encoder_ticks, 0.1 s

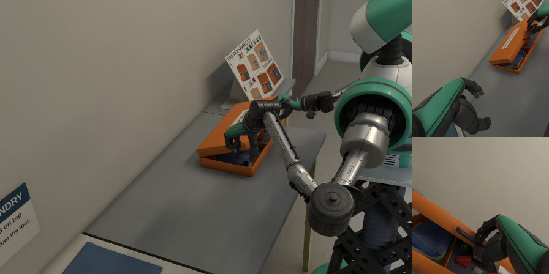R joints -6 68 -32 137 -33 -54 90, 432 -218 954, 61 0 -79, 79 0 61, 13, tips 15 33 124, 23 60 125, 6 60 126, -10 40 66, -21 39 59. L joints 10 71 1 139 70 -75 23, 377 222 1066, -1 -1 -100, -90 44 0, 51, tips 15 -14 124, 24 -80 126, 6 -80 125, -10 -41 66, -22 -39 60. Torso joints 321. Base. Camera -62 1324 1838, 39 -76 -51, -91 -42 -6
1983,2820,1679,3605,1673,1429,3072,13,15,33,124,23,60,125,6,60,126,-10,40,66,-21,39,59,2161,2855,2065,3633,2845,1190,2305,51,15,-14,124,24,-80,126,6,-80,125,-10,-41,66,-22,-39,60,321,0,0,2048

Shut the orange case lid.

1979,2817,1677,3601,1664,1432,3076,10,15,36,124,23,60,125,6,60,125,-10,40,66,-21,39,59,2161,2855,2064,3633,2845,1190,2305,52,15,-13,124,24,-80,126,6,-80,125,-10,-41,65,-22,-39,60,321,0,0,2048
